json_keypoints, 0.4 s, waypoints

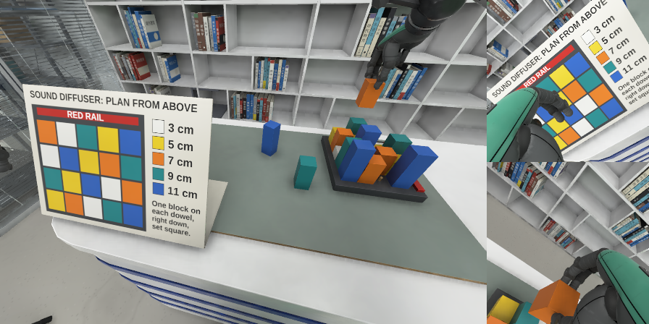R 757 -368 241, -2 -1 -100, 97 -22 -2, 35, tips 15 22 124, 24 71 125, 7 71 125, -10 43 56, -22 42 51. L 364 312 253, 0 0 -100, -98 20 0, 62, tips 15 -8 124, 24 -86 125, 6 -86 125, -10 -40 66, -21 -39 60. Base. Head 0 22. Camera 242 -2 393, 75 0 -66, 0 -100 0
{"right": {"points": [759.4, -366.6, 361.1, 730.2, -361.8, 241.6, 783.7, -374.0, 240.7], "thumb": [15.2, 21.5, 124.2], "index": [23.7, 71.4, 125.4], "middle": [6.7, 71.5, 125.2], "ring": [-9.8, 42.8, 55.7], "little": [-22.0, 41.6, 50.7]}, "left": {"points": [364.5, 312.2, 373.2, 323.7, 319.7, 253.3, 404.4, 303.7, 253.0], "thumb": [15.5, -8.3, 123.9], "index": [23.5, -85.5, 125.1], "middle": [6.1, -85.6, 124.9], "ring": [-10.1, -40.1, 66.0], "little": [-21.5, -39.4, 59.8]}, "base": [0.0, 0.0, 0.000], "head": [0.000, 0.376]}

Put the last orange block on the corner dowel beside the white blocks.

{"right": {"points": [759.2, -364.1, 362.2, 737.4, -361.4, 242.5, 776.5, -370.4, 241.9], "thumb": [16.2, 40.3, 119.7], "index": [22.7, 62.0, 123.1], "middle": [6.1, 61.9, 122.2], "ring": [-9.9, 42.2, 56.0], "little": [-21.6, 41.3, 51.2]}, "left": {"points": [364.2, 314.2, 372.7, 323.6, 321.4, 252.7, 404.2, 305.4, 252.6], "index": [23.5, -85.7, 125.1], "middle": [6.1, -85.7, 125.0], "ring": [-10.2, -40.1, 65.8], "little": [-21.0, -39.4, 59.5]}, "base": [-3.2, -15.7, -0.067]}
